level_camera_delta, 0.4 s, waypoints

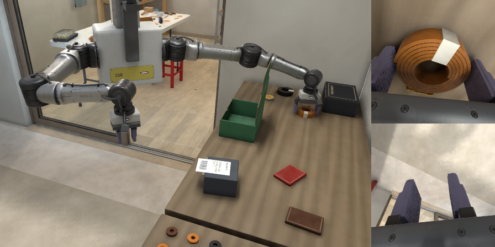R -193 605 964, 0 100 -1, -94 0 -35, 40. L 627 718 1438, 0 100 0, -99 0 11, 94. Base. Camera 739, 1 49 87, 100 -3 0

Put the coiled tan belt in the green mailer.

R500500500 L500500500500500500488 B500500500
